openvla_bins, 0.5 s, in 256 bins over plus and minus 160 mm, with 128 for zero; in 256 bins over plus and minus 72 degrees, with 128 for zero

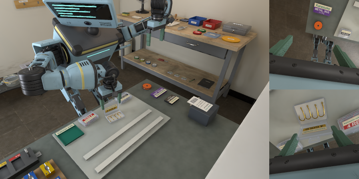R -125 76 955, -5 78 62, -83 32 -47, 87. L 120 -283 1054, -2 82 57, -69 40 -60, 110. Base. Camera 687, 2 -82 -57

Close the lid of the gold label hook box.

142 146 116 179 109 158 191 128 128 128 128 128 128 255 128 128 128
